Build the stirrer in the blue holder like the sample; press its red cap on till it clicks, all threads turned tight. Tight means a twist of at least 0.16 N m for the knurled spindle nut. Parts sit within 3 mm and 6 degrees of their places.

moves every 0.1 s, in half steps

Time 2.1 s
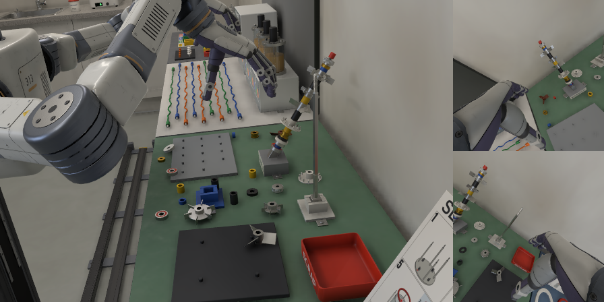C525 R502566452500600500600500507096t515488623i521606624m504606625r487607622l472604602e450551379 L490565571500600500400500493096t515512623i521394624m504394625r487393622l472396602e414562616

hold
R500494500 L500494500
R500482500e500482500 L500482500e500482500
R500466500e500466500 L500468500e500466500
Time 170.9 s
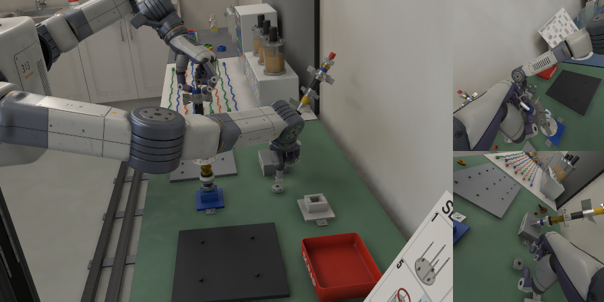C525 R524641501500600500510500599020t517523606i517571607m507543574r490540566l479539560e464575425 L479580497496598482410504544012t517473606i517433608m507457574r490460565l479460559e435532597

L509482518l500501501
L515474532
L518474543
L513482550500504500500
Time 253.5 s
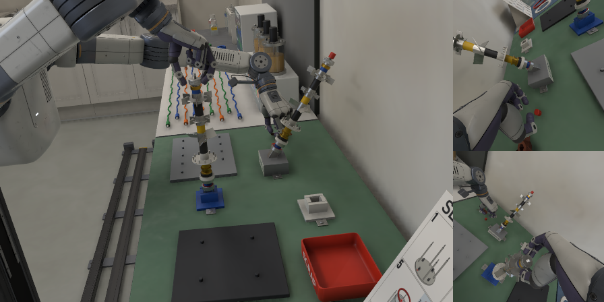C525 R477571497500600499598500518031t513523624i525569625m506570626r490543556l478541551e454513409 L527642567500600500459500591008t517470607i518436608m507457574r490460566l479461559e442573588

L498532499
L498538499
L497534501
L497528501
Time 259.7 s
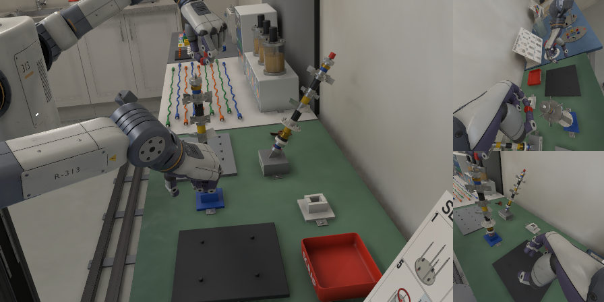C525 R476601429478589539587501549040t515519625i524574625m507574626r490540566l478539560e401553346 L483564500500600500444500583003t517467606i518441609m507456564r490457557l478458552e435525594

L473504479
L473504479
L480508485
L490510493
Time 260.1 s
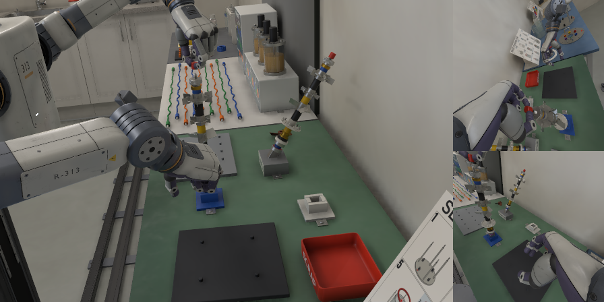C525 R475601429478589539587501549040t515519625i524574625m507574626r490540566l478539560e401553346 L479565497500600500444500583003t517467606i518441609m507456564r490457557l478458552e435524593

L496512499
L500512500
L500512500
L500510500
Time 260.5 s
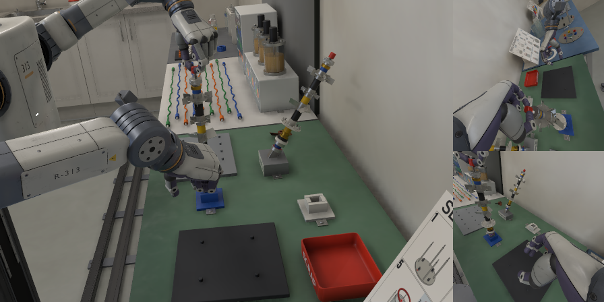C525 R476601429478589539587501549040t515519625i524574625m507574626r490540566l478539560e401553346 L479568496500600500444500583003t517467606i518441609m507456564r490457557l478458552e435525593

L500510500
L500508500
L500506500
hold
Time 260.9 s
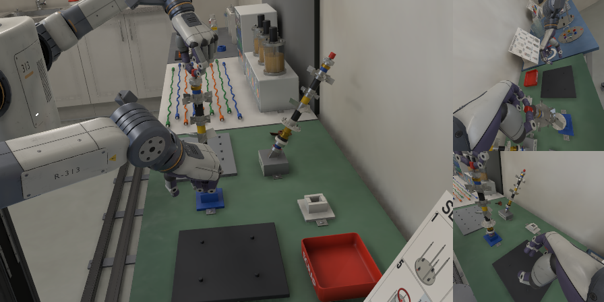C525 R476601429478589539587501549040t515519625i524574625m507574626r490540566l478539560e401553346 L479569496500600500444500583003t517467606i518441609m507456564r490457557l478458552e435526593

hold
L500500500
hold
Lt500498499i500503498
Lt500500501i500501500
Lt500502500i500498500
Lt500505501i499496500
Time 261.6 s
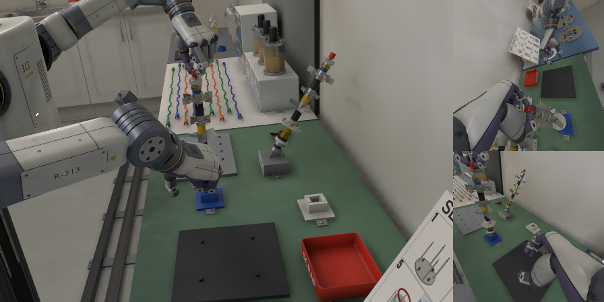C525 R475601429478589539587501549040t515519625i524574625m507574626r490540566l478539560e401553346 L479569497500600500444500583004t517468607i518441609m507456564r490457557l478458552e435526593

Lt500508499i499490499m500501503r500500502l500500501
Li499492499m500501506r500502503l501502503
Lt500502499i500495499m500501507r500501503l501503504
Li500499500m499500506r500503504l501502505
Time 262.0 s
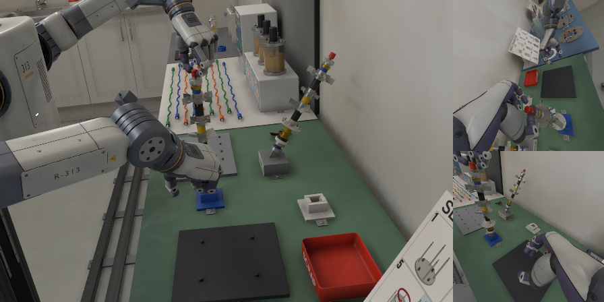C525 R476601429478589539587501549040t515519625i524574625m507574626r490540566l478539560e401553346 L479569497500600500444500583016t517475606i517432608m507457569r490459560l479460554e435526593

L500496500m499500505r500502504l500500503
L500490500i500501500l500500503
L500482500r500500502
L500480500r500500502l500500502
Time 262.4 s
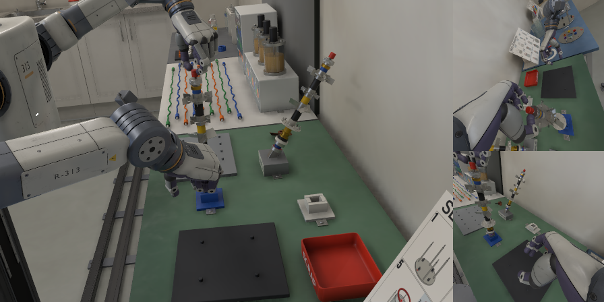C525 R476601429478589539587501549040t515519625i524574625m507574626r490540566l478539560e401553346 L479567497500600500444500583014t517474606i517432608m506457574r490461564l478461558e435525593

L499482502499500497500
L499488504495500496500r500499502e491496510
L499492504489500496500e485506520
R500500500 L496492505481500494500e481516527
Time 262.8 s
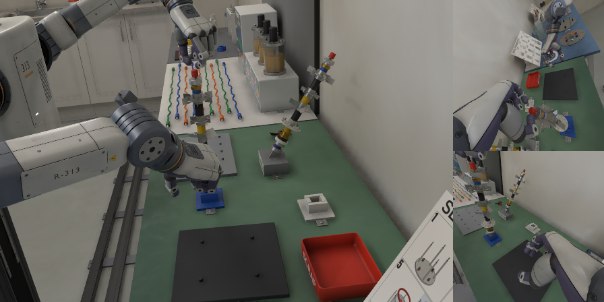C525 R476601429478589539587501549040t515519625i524574625m507574626r490540566l478539560e401553346 L479565497502600497444504583014t517474606i517432608m506457574r490460566l478461560e434525595

L496490507477500493500
L495486509471500491500
L495488509471502491500
L497490510473500491500
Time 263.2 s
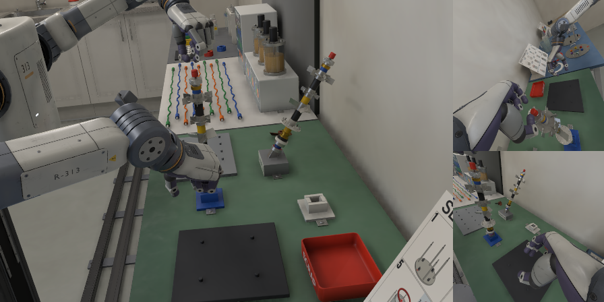C525 R476601429478589539587501549040t515519625i524574625m507574626r490540566l478539560e401553346 L478562498507597479445522580014t517474606i517432608m506457574r490460566l478461560e429531603

L498492506479500493500
L499494504485500495500
hold
L497498501496500499500
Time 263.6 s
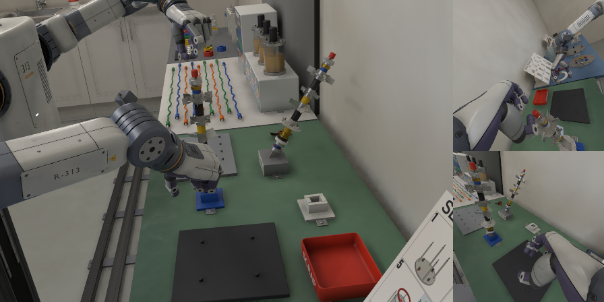C525 R476601429478589539587501549040t515519625i524574625m507574626r490540566l478539560e401553346 L478561498511594469446532578014t517474606i517432608m506457574r490460566l478461560e425535606

hold
L500500500
hold
Li500499500
Lt513494503i500494503m500500506r500500501
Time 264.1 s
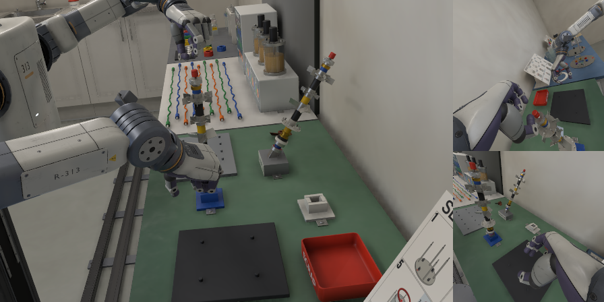C525 R476601429478589539587501549040t515519625i524574625m507574626r490540566l478539560e401553346 L478561498511594468446533577014t517474606i517432608m506457574r490460566l478461560e425535607

Lt536476500i499467509m499489532r499500516l501501506
Lt546458490i503443502m498446551r496474548l497492530
Lt536445475i507440490m498402529r493422546l487458544
Lt508444467i508458481m500402495r493402516l479424523
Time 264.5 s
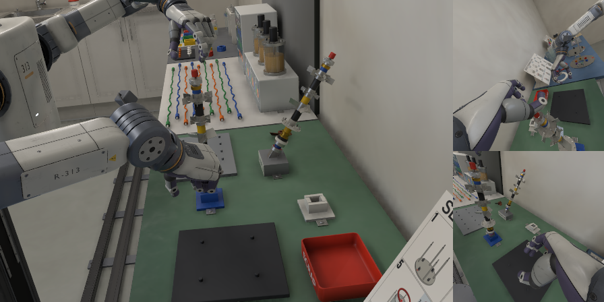C525 R476601429478589539587501549040t515519625i524574625m507574626r490540566l478539560e401553346 L478561498511594468446533577028t566436600i519378613m504407627r487435615l476453591e425535607

Lt490460473i507480486r496425487l481430499
Lt487479486i504495495m501488492l494461487
Lt493497500i499509509m500505504l500487491
Lt497514510i491539526m499544520r501518512l502502501
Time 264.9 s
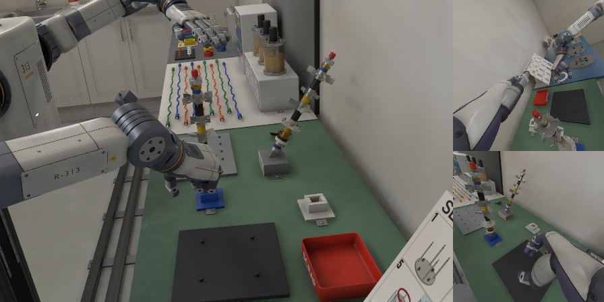C525 R476601429478589539587501549040t515519625i524574625m507574626r490540566l478539560e401553346 L478561498511594468446533577024t558397574i526361602m505354610r483360602l459383591e425535607

Lt491529515i490570527m500587501r504570513l507538513
Lt479541510i495579515m502593465r507595480l515572495
Lt467546496i499553502m502559453r506575453l516569468
Lt475531494i501523497r504531453l505540458
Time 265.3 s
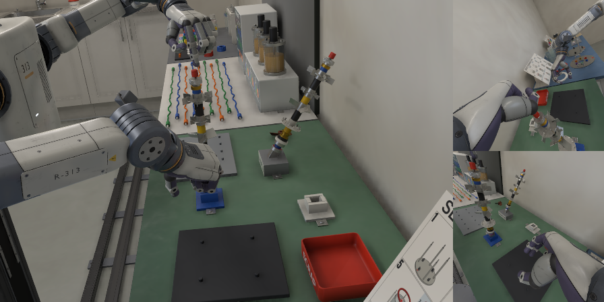C525 R476601429478589539587501549040t515519625i524574625m507574626r490540566l478539560e401553346 L478561498511594468446533577000t537437587i517443627m506454589r489455590l472452589e425535607

Lt484518494i500505499
Lt495505498i501504499m500501494r500500492l504500491
Lt498502499l502500497
L500506500t498502499i500504499
